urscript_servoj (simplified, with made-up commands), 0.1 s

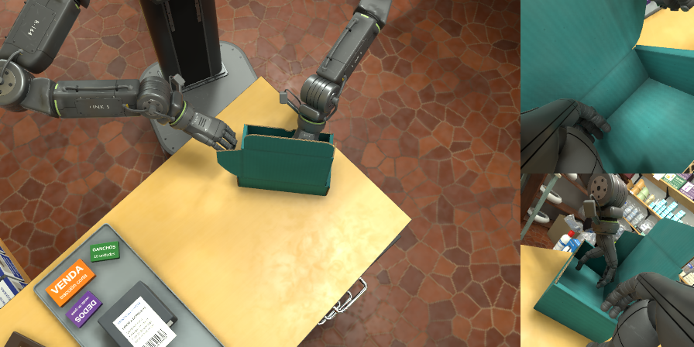R joints 67 58 -81 126 49 -43 31, 465 -90 102, 15 15 -98, 66 72 22, 37, tips 13 14 104, 18 64 105, 3 65 105, -11 66 102, -23 67 91. L joints 75 37 -94 94 64 -42 28, 556 59 31, -4 -6 -100, -77 64 -1, 57, tips 13 -5 104, 18 -74 105, 3 -74 105, -11 -75 102, -23 -76 91. Torso joints 643. Base. Camera 940 -221 1184, -31 16 -94, 42 91 1
right: servoj([1.1608, 1.0046, -1.4209, 2.2022, 0.8614, -0.7526, 0.5492])
right: rq_move(137)
right: set_thumb([0.013, 0.014, 0.104])
right: set_index([0.018, 0.064, 0.105])
right: set_middle([0.003, 0.065, 0.105])
right: set_ring([-0.011, 0.066, 0.102])
right: set_little([-0.023, 0.067, 0.091])
left: servoj([1.3127, 0.6431, -1.6451, 1.6422, 1.1187, -0.7267, 0.4867])
left: rq_move(76)
left: set_thumb([0.013, -0.005, 0.104])
left: set_index([0.018, -0.074, 0.105])
left: set_middle([0.003, -0.074, 0.105])
left: set_ring([-0.011, -0.075, 0.102])
left: set_little([-0.023, -0.076, 0.091])
set_torso([0.643])
set_base([0.000, 0.000, 0.0000])

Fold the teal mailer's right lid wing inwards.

right: servoj([1.1883, 0.8557, -1.4677, 2.0764, 0.9674, -0.7135, 0.3867])
right: rq_move(135)
right: set_thumb([0.013, 0.014, 0.105])
right: set_index([0.018, 0.065, 0.105])
right: set_ring([-0.011, 0.065, 0.102])
left: servoj([1.3122, 0.6442, -1.6452, 1.6452, 1.1155, -0.7268, 0.4895])
left: rq_move(75)
left: set_thumb([0.013, -0.004, 0.104])
left: set_ring([-0.011, -0.074, 0.102])
set_base([0.000, 0.000, -0.0002])
